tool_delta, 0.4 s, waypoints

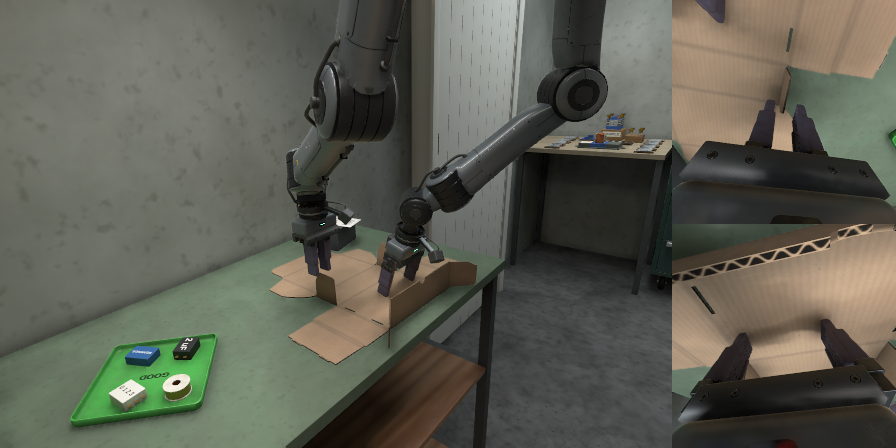R 120 465 901, -19 96 19, -71 0 -71, 93. L -62 397 862, 3 100 -2, -70 1 -71, 26. Base. Camera 483, -2 32 95, 100 6 0

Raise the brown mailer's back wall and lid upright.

R510501510503501498501 L500500513500500500500 B500500500
